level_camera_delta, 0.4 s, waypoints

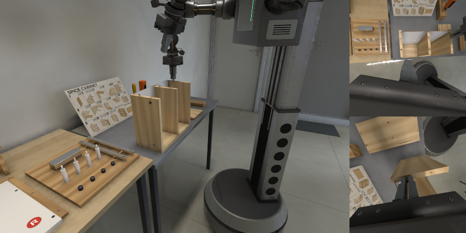R -15 233 1112, 0 100 0, 88 0 -48, 6. L -43 50 774, -31 90 30, 70 0 72, 0. Base. Camera 1279, -1 40 91, 100 3 0

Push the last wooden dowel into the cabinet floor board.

R501515500500500500494 L500500500500500500501 B500500500
